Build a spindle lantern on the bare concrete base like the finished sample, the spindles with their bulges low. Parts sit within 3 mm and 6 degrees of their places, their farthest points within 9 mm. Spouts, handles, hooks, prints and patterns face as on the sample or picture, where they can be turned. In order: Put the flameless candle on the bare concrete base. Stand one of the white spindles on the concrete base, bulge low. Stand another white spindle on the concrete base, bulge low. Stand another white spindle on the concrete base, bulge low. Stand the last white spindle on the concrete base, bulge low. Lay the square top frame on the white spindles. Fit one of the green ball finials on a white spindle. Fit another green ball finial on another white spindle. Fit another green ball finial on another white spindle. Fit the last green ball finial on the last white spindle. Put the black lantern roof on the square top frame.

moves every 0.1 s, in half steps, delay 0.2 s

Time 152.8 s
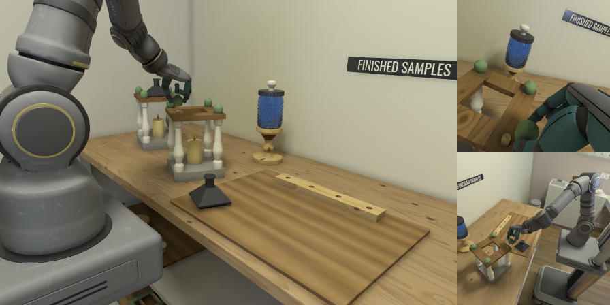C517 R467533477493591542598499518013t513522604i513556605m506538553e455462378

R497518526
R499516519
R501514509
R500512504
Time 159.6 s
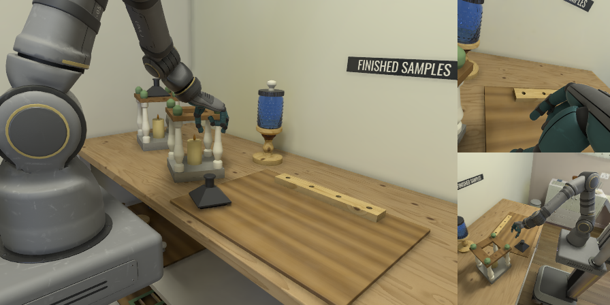C517 R492552456500593537600500499028t512511604i513567605m505536562e457462374

R486546403
R486532429
R492518459497498501500
R497510480
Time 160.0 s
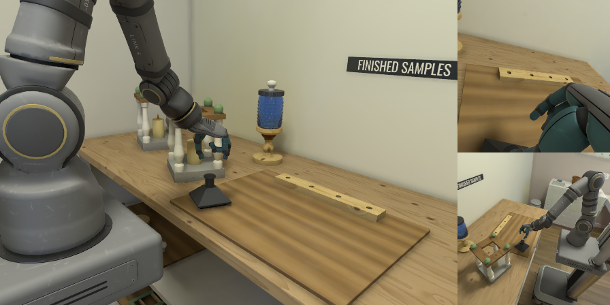C517 R491562439500594535600500501028t512511604i513567605m505537562e451460370

hold
hold
hold
R502514507
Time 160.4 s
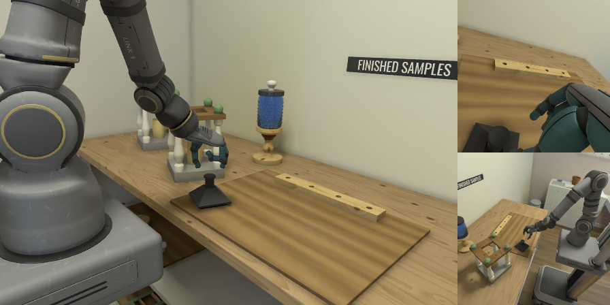C517 R490564436499594534600500501028t512511604i513567605m505537562e450459370

R500530517
R500552528e589534537
R500564536e602548548
R498560533e590550546
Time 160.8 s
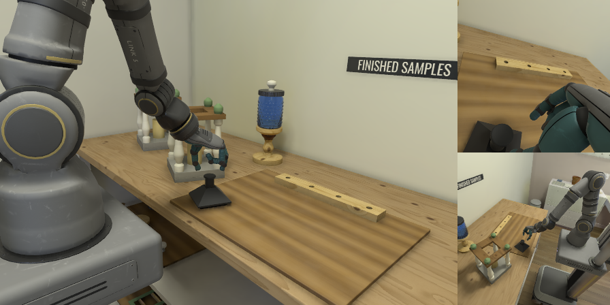C517 R490567437499594534600500501028t512511604i513567605m505537562e456461372

R499548525
R500530513
hold
hold
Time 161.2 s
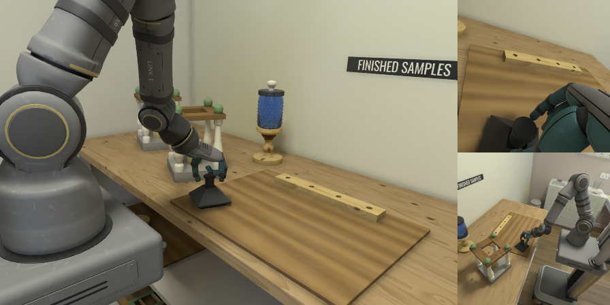C517 R490576442499594534600500501028t512511604i513567605m505537562e468468379

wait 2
Rt500503500i500497500
Rt500509500i500491500
Rt500512500i500488500
Rt500511500i500488500
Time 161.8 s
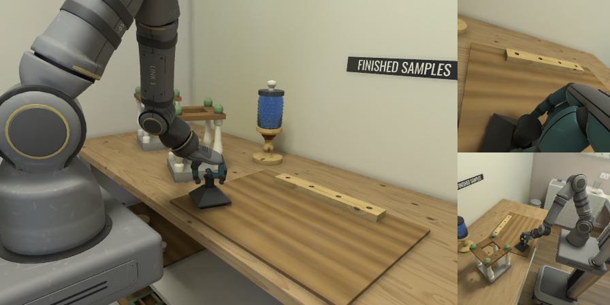C517 R490576442499594534600500501027t512512604i513566605m505537562e469468379

Rt500509500i500494500
Rt500503500i500495500
Rt501500500i500496499
Rt501503499i501492498m500500499
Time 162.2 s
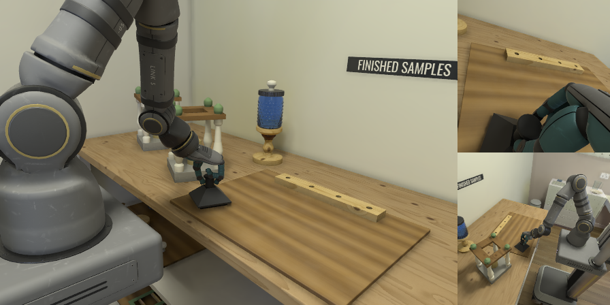C517 R490576442499594534600500501010t512523605i513555606m505537562e469468379

Rt501508497i502489496m500500497
Rt501510497
R502498501t501512497i502489497m500500497
R502492501m500500497
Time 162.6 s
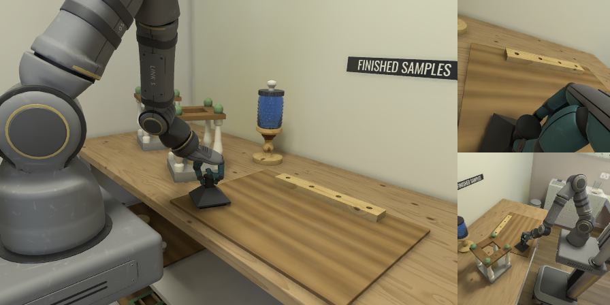C517 R490576442499594534600500501010t513522604i513552605m505537561e469468379

R502482501
R500464500m500500497
R500450500
R500446500
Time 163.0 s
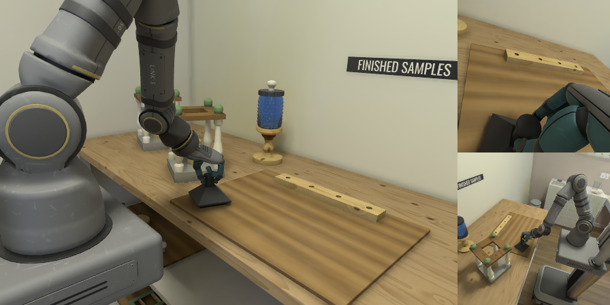C517 R490575442499594534600500501009t513523604i513553605m506537557e467467378

R500452500m500500498
hold
R500482500
Rm500501498
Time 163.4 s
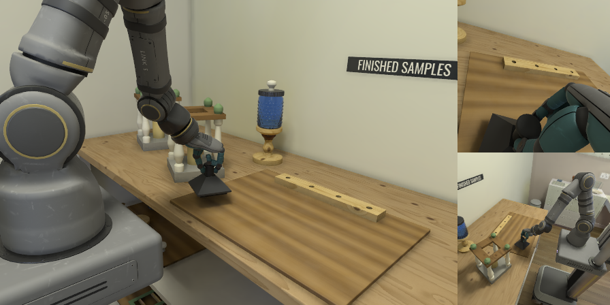C517 R490567442499594534600500501009t513523604i513553605m506537555e460463374

hold
hold
hold
R507486505500502500500
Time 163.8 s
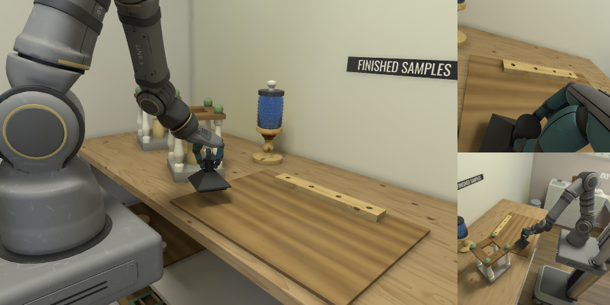C517 R489566442499594534600500501010t513523604i513553605m506538553e459462374

R514468514502504501500
R527438531503510499500
R536410547504512500500
R542388560504514500500
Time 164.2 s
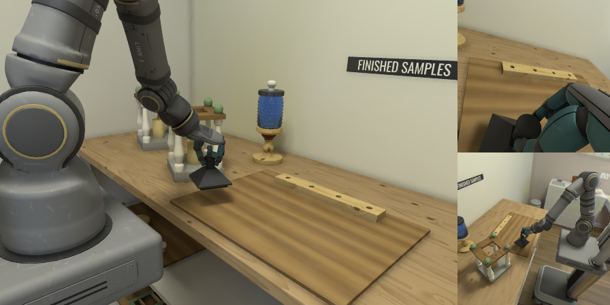C517 R491562444500594535600500500010t513523604i513553605m506538553e457462373

R543376569504514500500
R538370571504514500500
R530368575504512500500
R515366576502510501500
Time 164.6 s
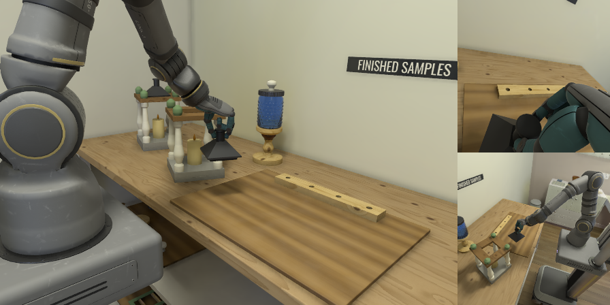C517 R497545454503593537600500492010t513523604i513553606m506538553e455461372

R500368577502508501500
R475376580
R454390585
R431414594500498500500
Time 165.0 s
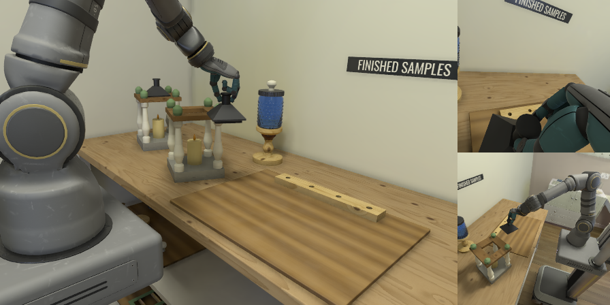C517 R498525466505593537599500487010t513523604i513553606m506538553e457462375

R420442603498496499500
R415478609498494499500
R420510613496492499500
R434546606496490499500
